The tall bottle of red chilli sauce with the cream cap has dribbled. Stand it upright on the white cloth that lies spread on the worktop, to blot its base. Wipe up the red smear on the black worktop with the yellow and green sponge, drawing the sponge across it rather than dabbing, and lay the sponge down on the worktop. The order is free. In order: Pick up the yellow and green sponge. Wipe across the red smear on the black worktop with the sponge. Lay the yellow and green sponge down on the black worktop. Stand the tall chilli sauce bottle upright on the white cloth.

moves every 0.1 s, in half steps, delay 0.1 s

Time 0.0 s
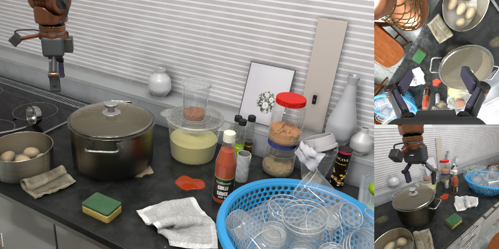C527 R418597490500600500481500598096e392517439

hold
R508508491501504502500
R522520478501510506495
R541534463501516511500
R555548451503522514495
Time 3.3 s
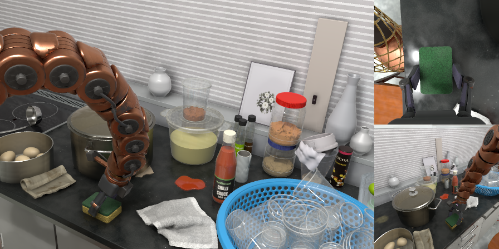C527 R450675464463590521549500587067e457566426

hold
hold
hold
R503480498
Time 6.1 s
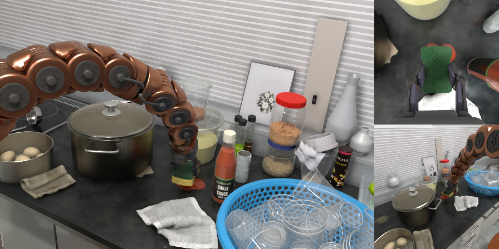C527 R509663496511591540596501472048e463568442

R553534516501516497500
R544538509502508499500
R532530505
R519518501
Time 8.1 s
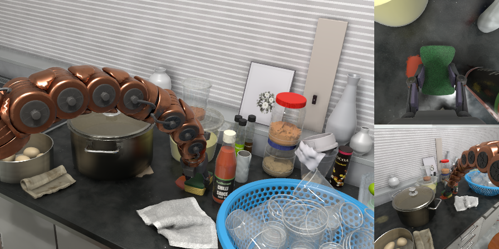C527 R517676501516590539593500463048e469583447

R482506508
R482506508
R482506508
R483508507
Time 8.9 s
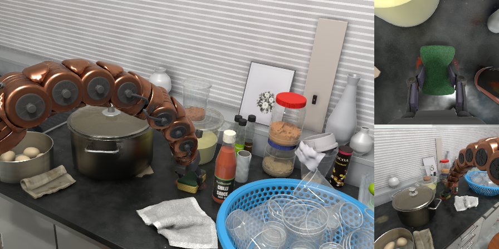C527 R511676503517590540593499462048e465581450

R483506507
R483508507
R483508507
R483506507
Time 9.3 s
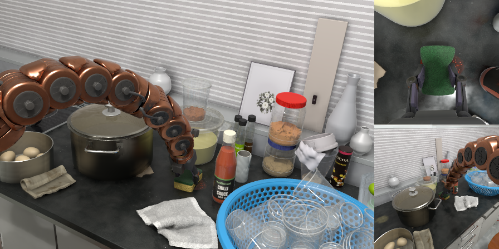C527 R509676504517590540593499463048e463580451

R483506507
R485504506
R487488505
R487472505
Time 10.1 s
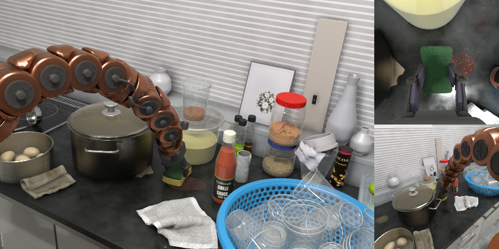C527 R499672508516590540593499463048e456575454

R482524505
R494522501
R502516496
R509514495
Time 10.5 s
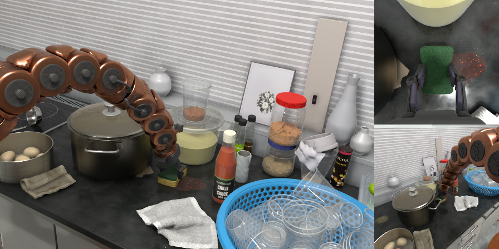C527 R497675510516590540593500463048e454576456

R512510493
R515508494
R517506493498500501500
R517506493
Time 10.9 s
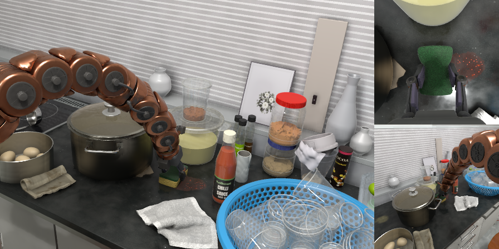C527 R499676509516590540593500463048e456577455

R517504493
R517504493
R518504492
R518504492
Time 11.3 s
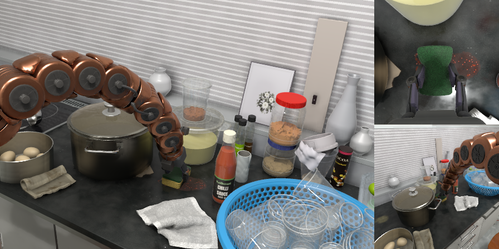C527 R501677508515591539593500463048e458578454

R518504492
R518504492
R523504492
R526504490
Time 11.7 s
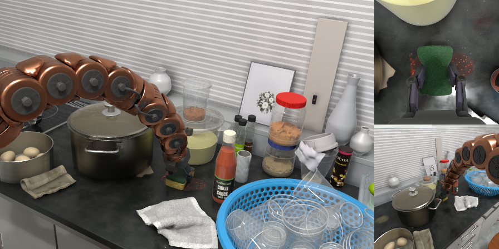C527 R504677506515591539593500463048e460579453

R528504489
R529506486
R527506487
R525506488
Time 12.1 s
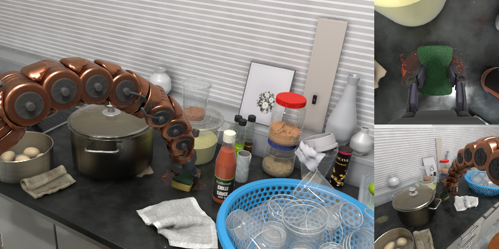C527 R509677504515591539593500463048e463580451

R517504493
hold
R505506497
hold
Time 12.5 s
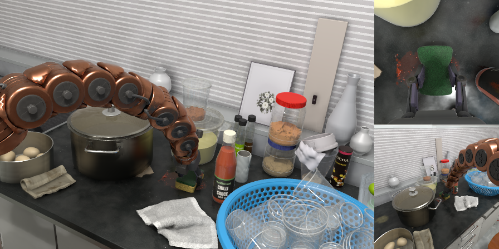C527 R512676503515591539593500463048e465581450

hold
hold
hold
hold
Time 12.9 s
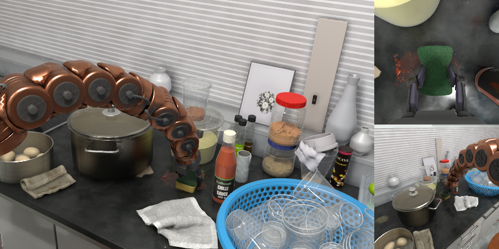C527 R512676503515591539593500463048e465582450

R503486498
R509470495
R525474488
R541488483
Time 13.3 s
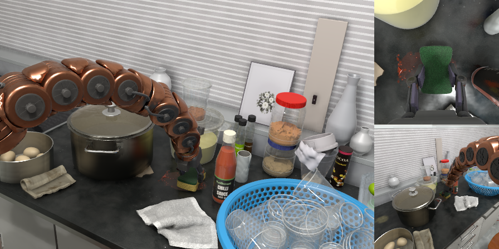C527 R513673503516591539593500463048e465579449

R539506484
R528516489
R515520494
R505520497
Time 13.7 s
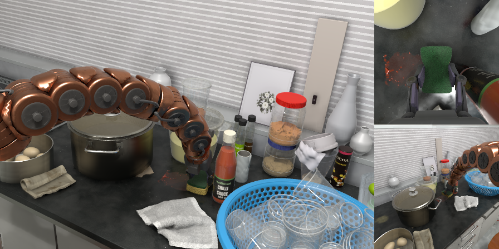C527 R520674500515591539593500463048e470583446

R496516500
R490514503
R485510506
R483508507
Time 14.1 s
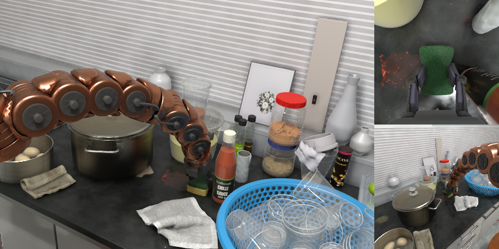C527 R520676500516591539593500463048e470584447

R482506505
R483506507
R483506507
R484506509
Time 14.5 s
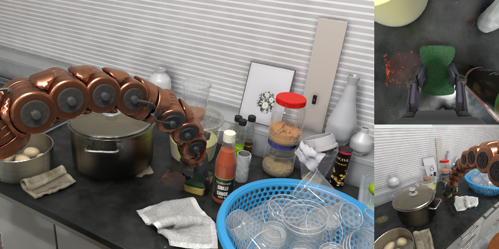C527 R517677501516591539593500463048e469583448

R484504509
R482504508
R475506509
R470506512
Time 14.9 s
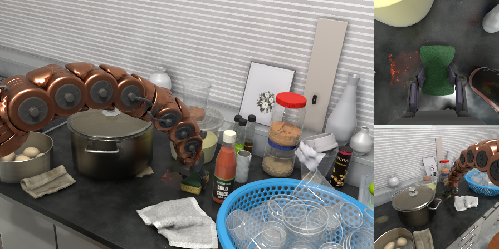C527 R514676502516591539593499463048e467582449

R462506515
R459506517
R457506518
R457506518
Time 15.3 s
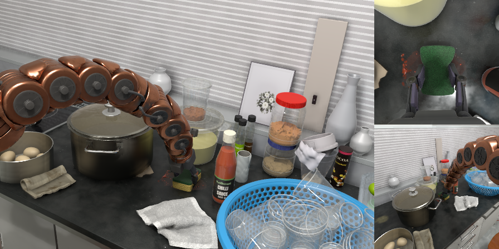C527 R507676505516591539593499463048e462580451

R459506517
R462502515
R474486510
R482470508
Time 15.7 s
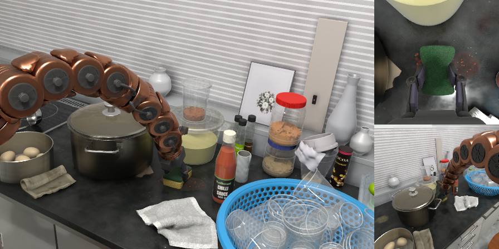C527 R500676508516591539593499463048e457578455

R470474512
R455488518
R455508518
R467518512
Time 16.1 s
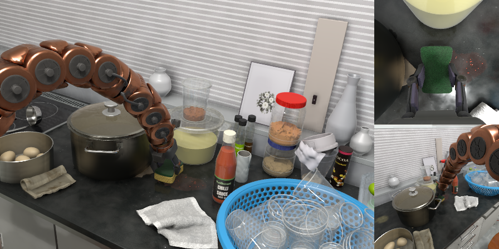C527 R493672511516591539593500463048e452573457

R485520506
R495518503
R504516500
R510512497
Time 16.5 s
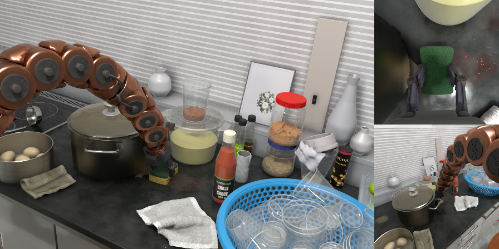C527 R490676512516591539593500463048e450575459

R513508495
R515508494
R515506494
R515506494
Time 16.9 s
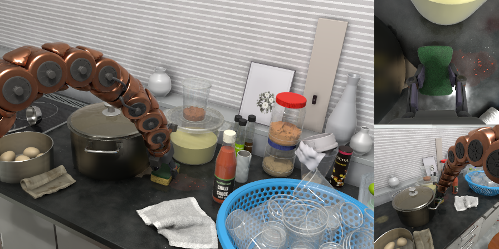C527 R491676511516591539593500463048e451576458

R517506493
R517506493
R517506493
R516508491
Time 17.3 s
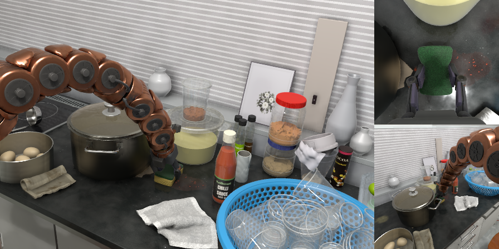C527 R494676511515591539593500463048e453576457

R519508489
R524506489
R535506485
R542506481
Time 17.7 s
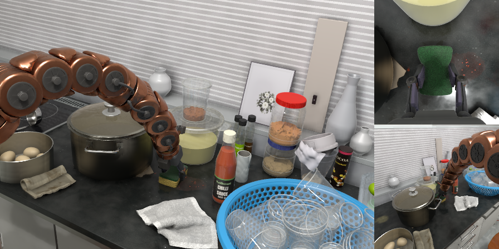C527 R498676509516591539593500463048e456577455

R548506480
R550504479
R550506479
R550506479
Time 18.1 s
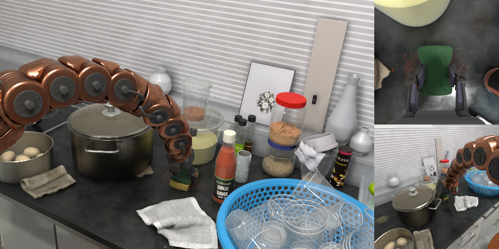C527 R508676505515591539593500463048e462580452

R545506482
R538506483
R525506488
hold
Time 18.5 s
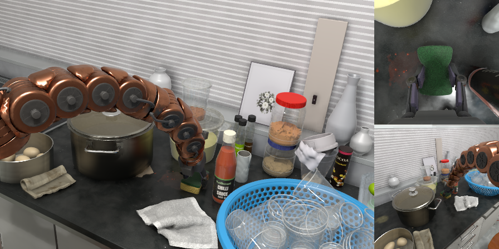C527 R516677502515591539593501463048e468583448

hold
hold
hold
hold
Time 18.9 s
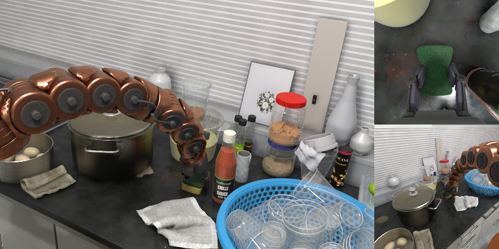C527 R517677501515591539593500463048e469583448

hold
R503484498
R501464497
R490452494
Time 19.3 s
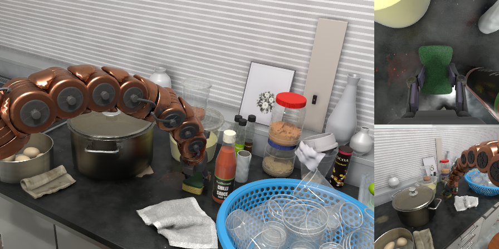C527 R517674501515591539593500463048e468583448

R469456490
R443474484
R423490477
R409496473
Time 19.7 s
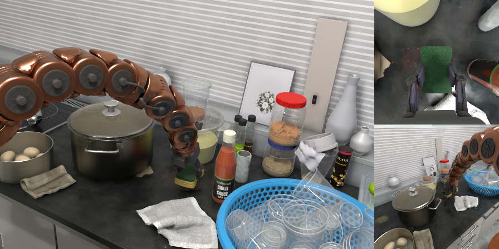C527 R509667499516590539593500463048e463573446

R402498473
R404500472
R414504475
R434522480
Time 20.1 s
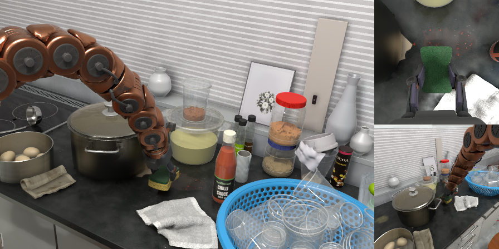C527 R488667493516590540593500463048e451564443

R455536486
R478540494
R491536496
R497522499
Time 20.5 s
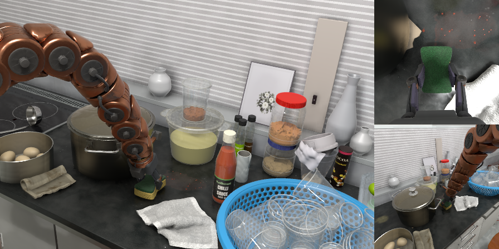C527 R480673490516591539593500463048e448565442

hold
R500504500
hold
R500502500500500500534
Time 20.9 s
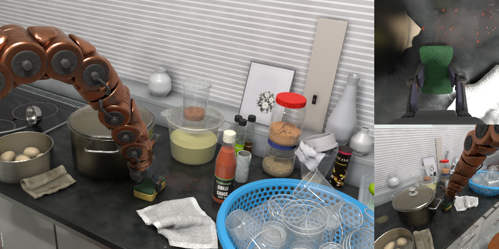C527 R480675490516591539593500463048e449567442

hold
hold
hold
hold
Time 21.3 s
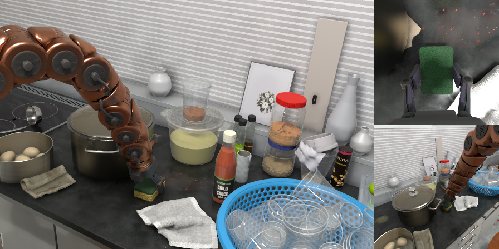C527 R480676491516591539593500463067e449567442

hold
hold
hold
hold
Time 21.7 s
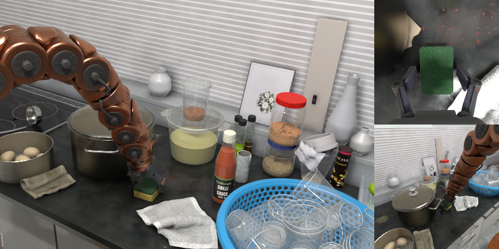C527 R480676491516591539593500463082e449567442

R502498499
R502494499
R500478500
R502456499
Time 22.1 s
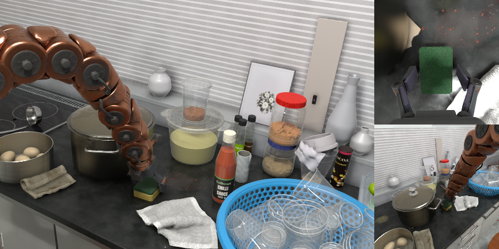C527 R480675490516591539593500463082e449567442

R511430496500504500500
R523416492502506499497
R541414488502510499500e487448477
R556416485503512501495
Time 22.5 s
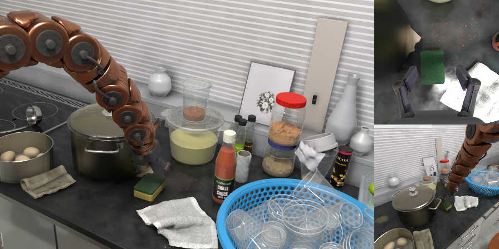C527 R484659489518590539592499460079e444557440

R571422480503516498500
R578432476503518498497
R580438475503520498500
R581436477503520498497
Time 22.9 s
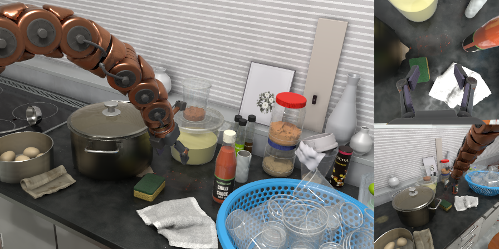C527 R497645485523589539587500450073e445549435

R580436475505520497500
R580438475505518497497
R577440474504518495500
R573442479502518496500
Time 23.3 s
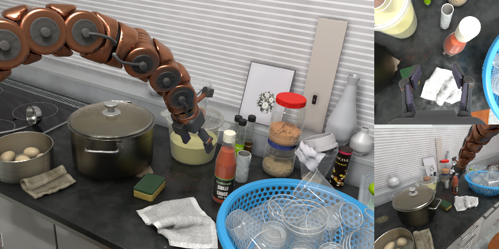C527 R516630480530588537578500437067e450546431

R557456484503514498500
R539470487502510499500
R519486494
hold
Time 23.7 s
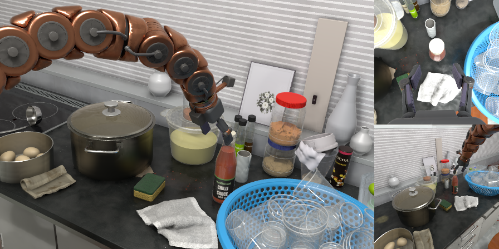C527 R527621476534587535572500430067e455545429

R500502500502500499500
hold
hold
R510510510
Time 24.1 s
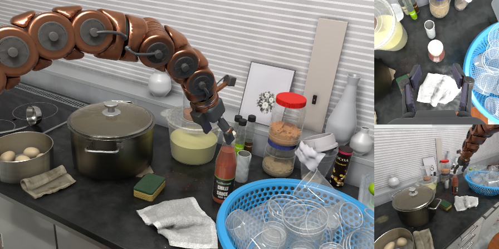C527 R527621476535587536572500430067e455545428

R521520520
R527528528
R531526531
R531524531
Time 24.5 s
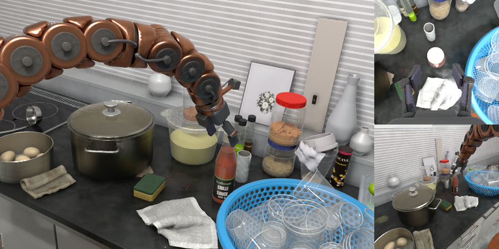C527 R531625480535587536571500430067e459550431

R526522526500500500461
R521514520
R514514513
R507502508
